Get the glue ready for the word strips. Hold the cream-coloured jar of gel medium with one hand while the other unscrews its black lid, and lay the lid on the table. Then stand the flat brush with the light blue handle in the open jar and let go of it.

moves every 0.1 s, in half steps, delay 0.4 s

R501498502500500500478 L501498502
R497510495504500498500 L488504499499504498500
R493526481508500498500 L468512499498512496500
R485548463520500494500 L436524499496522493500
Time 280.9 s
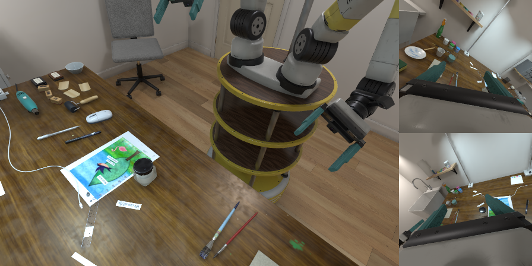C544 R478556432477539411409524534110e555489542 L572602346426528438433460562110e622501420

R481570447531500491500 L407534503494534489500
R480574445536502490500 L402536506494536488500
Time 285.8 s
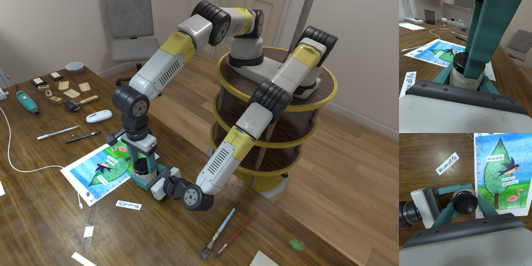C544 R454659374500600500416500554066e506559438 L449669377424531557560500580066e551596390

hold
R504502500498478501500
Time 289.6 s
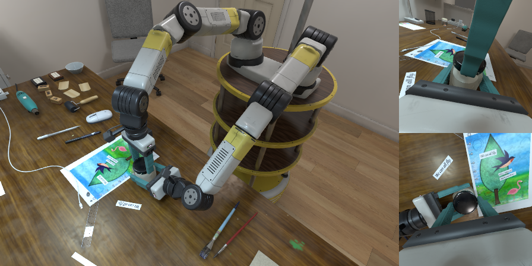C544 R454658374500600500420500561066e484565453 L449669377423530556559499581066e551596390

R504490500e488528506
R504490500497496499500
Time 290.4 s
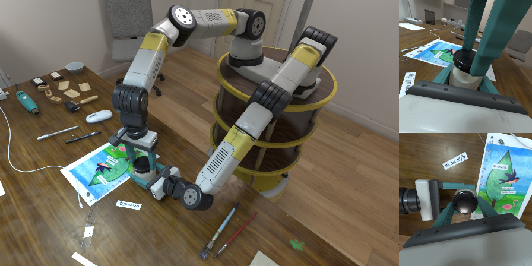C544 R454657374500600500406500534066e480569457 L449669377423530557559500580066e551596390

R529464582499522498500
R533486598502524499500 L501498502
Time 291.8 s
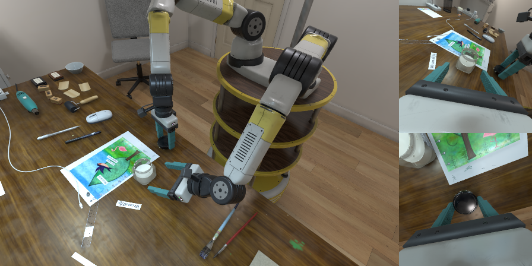C544 R469671414501600500434500575066e470547484 L471660363424550542540484590090e560568385

L604494453496428457500e471432569
R500500500 L606504456492428463500
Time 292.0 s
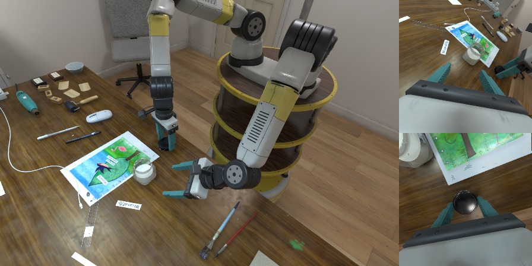C544 R469673414501600500434500575066e469549483 L481657357429565528516476596071e562552388

L604512457489430470500
L598522463488440477500
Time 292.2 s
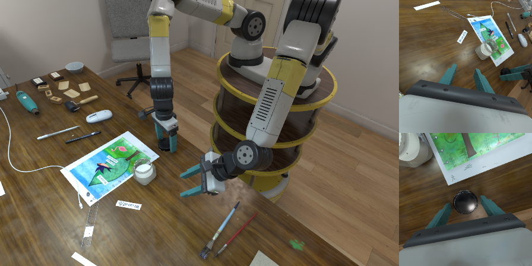C544 R469673414501600500434500575083e469549483 L492655351438578510485476596050e563539395

R501492502 L585528469489454483500
R496466505 L563526478492468489500
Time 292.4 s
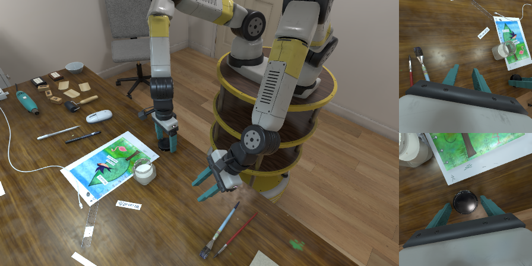C544 R469673414501600500434500575083e469549483 L504655346450586493456482588032e561530402

R486436507497502504500 L541520488494482492500
R460416514491510509500 L519510497
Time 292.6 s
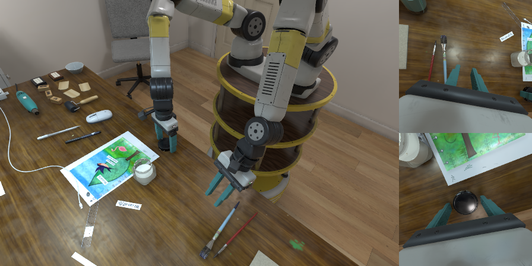C544 R469673414501600500434500575083e469550482 L515657341462590478434491574032e560526408

R434410521484518517500 L507504501499498498500
R414420529478526523500
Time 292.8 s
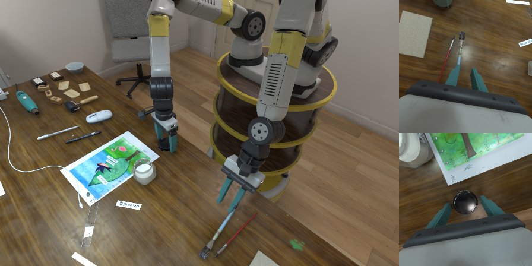C544 R469672414501600500434500575083e469549483 L524660337471591469422497563032e559526408

R402434533473530526500e522440559
R396444534473528526500
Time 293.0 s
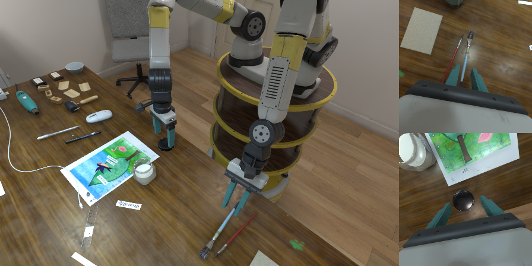C544 R466664415498600498435500576083e470544486 L527662336475591466419500559032e560526407

R397454536474526523500
R416466530481518515500
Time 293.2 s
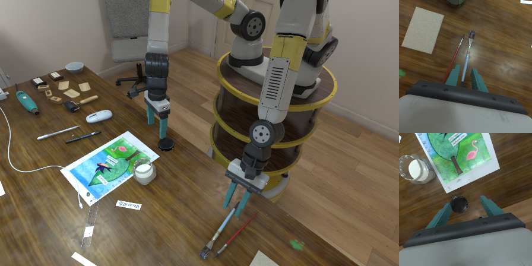C544 R457654417490599492442501581083e473536492 L527662336475591466419500559032e560527407

R441478522489510508500
R470488511494504505500
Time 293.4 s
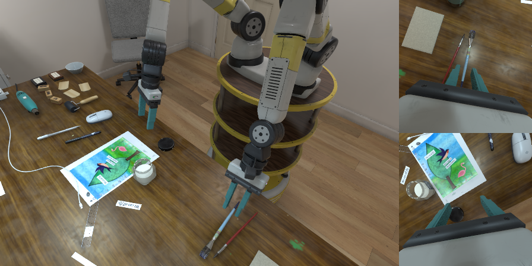C544 R446647421479596483451504587083e476528499 L527662336476591466419500559032e560527407

hold
hold
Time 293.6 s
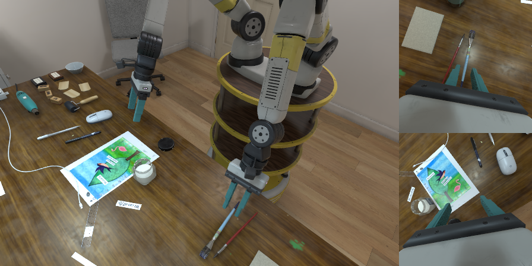C544 R435643425470592477459509591083e478523504 L527662336476591466419500559032e559527407

hold
hold
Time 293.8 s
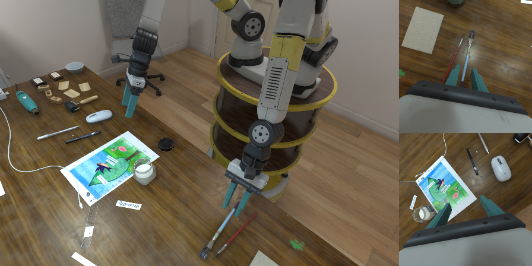C544 R429641427467591475461512591083e479522506 L527662336476591466419500559032e559527407

hold
L503500501
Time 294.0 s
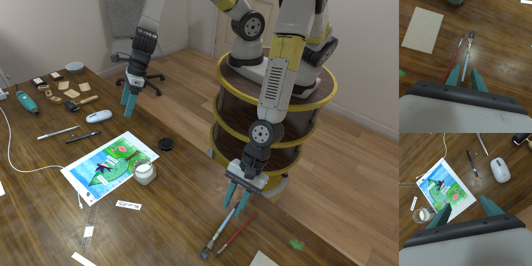C544 R429641427466591474461512591083e479522507 L527662336476591466419500559032e559527407

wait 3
L499512498498500501495
L495524496
L494530492
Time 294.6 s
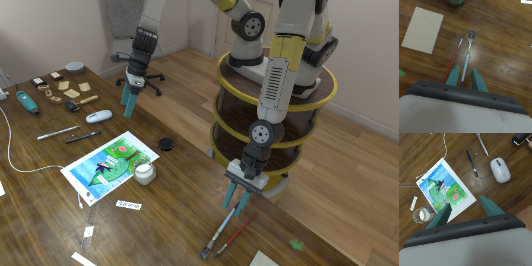C544 R429641427466591474461512591083e479522507 L527662336476591466419500559032e559527407

L493532490
L493530490
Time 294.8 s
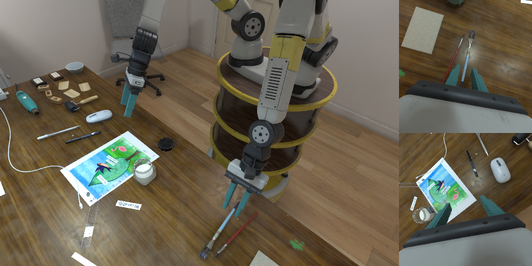C544 R429641427466591474461512591083e479522507 L527662336475591466419500559032e559527407

L494526492501500502497
R503498501 L497518495
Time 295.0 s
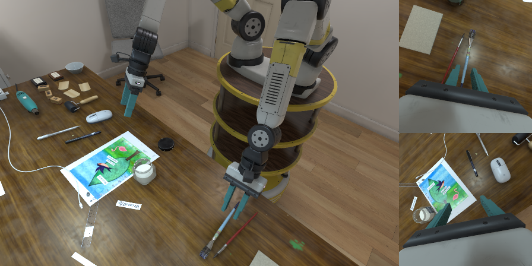C544 R429641427466591474461512591083e479522507 L526665335475591465419500559031e561529404

L501512497500500500495
L500504500
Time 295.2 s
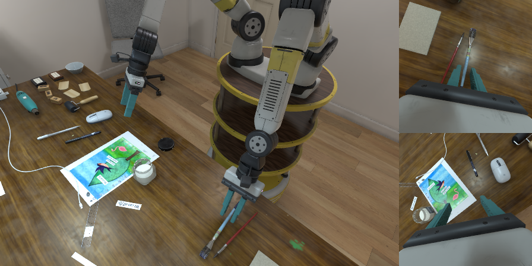C544 R429641427466591474461512591083e479522507 L525669334475591466419500559027e560532402

L501500502500500500495
hold
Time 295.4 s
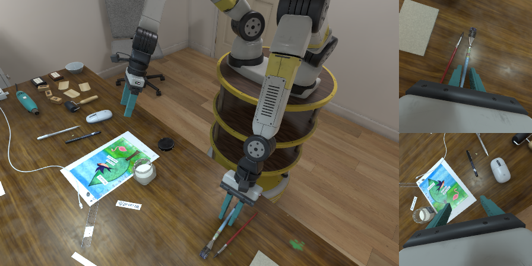C544 R429641427466591474461512591083e479522507 L524672333475591466419500559024e559535401

L501500502498500501496
Le494504501
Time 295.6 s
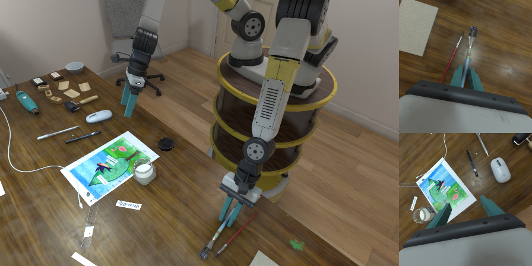C544 R429641427466591474461512591083e479522507 L524673332475591466419500559019e559536400

L504498503500500500497
hold
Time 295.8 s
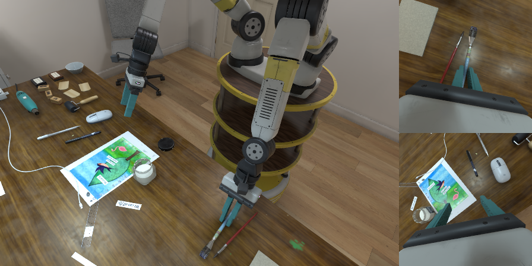C544 R429641427466591474461512591083e479522507 L524673332475591466419500559014e558537400

hold
hold
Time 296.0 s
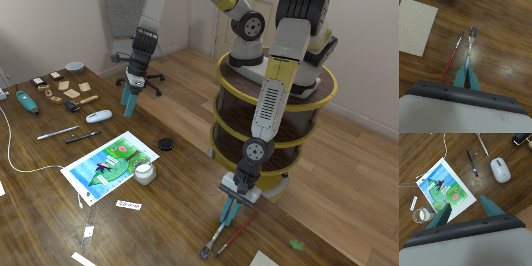C544 R429641427466591474461512591083e479522507 L524673332475591466419500559009e559537400

L504494503
L502486504
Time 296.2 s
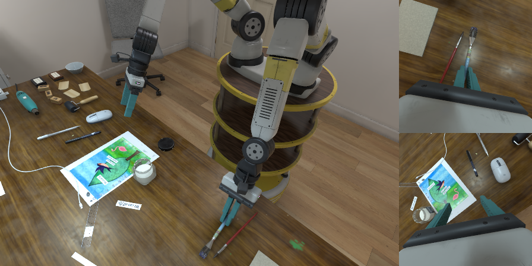C544 R429641427466591474461512591083e479522507 L524673332475591466419500559008e558537401

L500472504
L500462504499502498500
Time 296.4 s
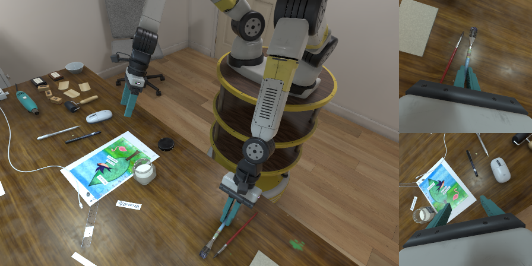C544 R429641427466591474461512591083e479522507 L524673332475591466419500559008e558537400

L506454503495512496500
L512448501491524491500
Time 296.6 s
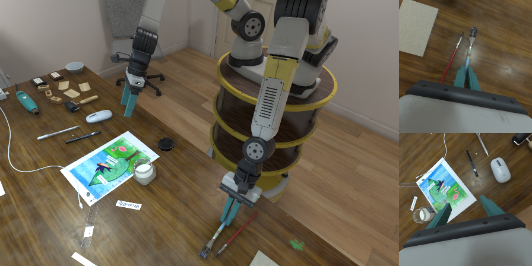C544 R429641427466591474461512591083e479522507 L524672332475591466419500559008e558536401

L514446497488534486500
L509446500487540484500
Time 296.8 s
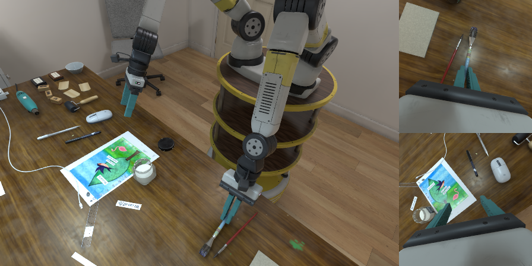C544 R429641427466591474461512591083e479522507 L524668333475591466419500559008e557534402

L506448499486544482500
L500452496484550481500
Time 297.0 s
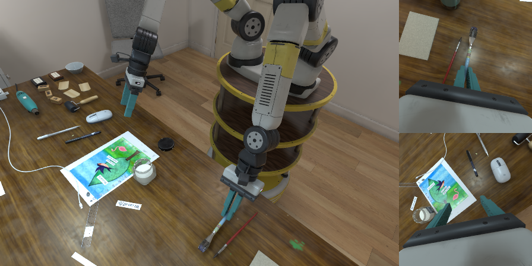C544 R429641427466591474461512591083e479522507 L525663333475590465423503564008e557531406

L494454492482552478500
L488454490481554476500
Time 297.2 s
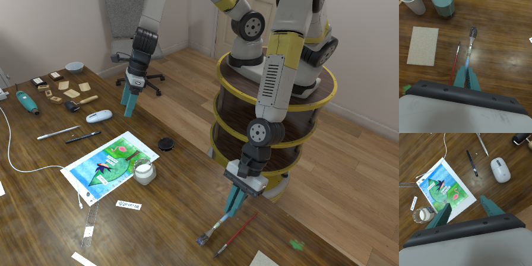C544 R429641427466591474461512591083e479522507 L526657332475590464434511574008e558527408

L479454491480558474500
L473456487480560474500
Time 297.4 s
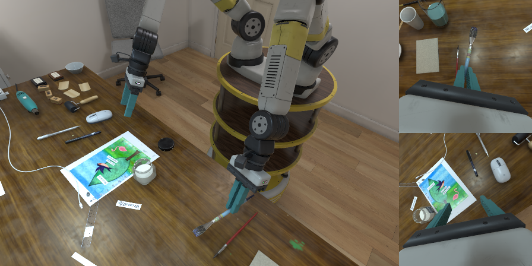C544 R429641427466591474461512591083e479522507 L526651332475590464449520584008e559523411

L460454487479560473500
L452454489479562473500
